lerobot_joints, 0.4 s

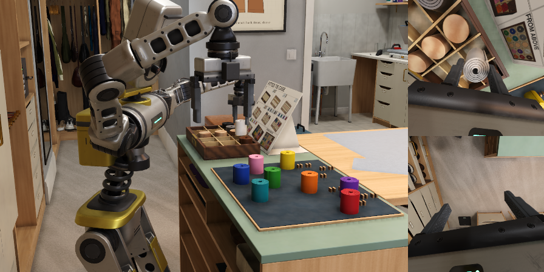R joints 163 50 -140 72 -56 115 -116, 378 -414 390, 0 0 -100, 81 59 0, 110. L joints 81 90 -68 58 -97 102 34, 294 689 131, 0 0 -100, 92 -40 0, 49. Torso joints 425. Base. Camera 532 -1431 602, -18 95 -24, 98 19 -1
{"right_j1.pos": 162.9, "right_j2.pos": 50.2, "right_j3.pos": -139.6, "right_j4.pos": 72.2, "right_j5.pos": -55.9, "right_j6.pos": 115.2, "right_j7.pos": -115.8, "right_grip.pos": 100, "left_j1.pos": 81.3, "left_j2.pos": 90.5, "left_j3.pos": -67.7, "left_j4.pos": 58.4, "left_j5.pos": -97.0, "left_j6.pos": 101.7, "left_j7.pos": 33.7, "left_grip.pos": 44, "t1.pos": 425.2, "forward.pos": 0.0, "left.pos": 0.0, "turn_left.pos": 0.0}

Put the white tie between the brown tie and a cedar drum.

{"right_j1.pos": 163.0, "right_j2.pos": 50.2, "right_j3.pos": -139.7, "right_j4.pos": 72.2, "right_j5.pos": -55.8, "right_j6.pos": 115.2, "right_j7.pos": -115.8, "right_grip.pos": 100, "left_j1.pos": 74.2, "left_j2.pos": 91.4, "left_j3.pos": -73.4, "left_j4.pos": 58.8, "left_j5.pos": -89.8, "left_j6.pos": 91.0, "left_j7.pos": 33.9, "left_grip.pos": 43, "t1.pos": 425.3, "forward.pos": 0.0, "left.pos": 0.0, "turn_left.pos": 0.0}
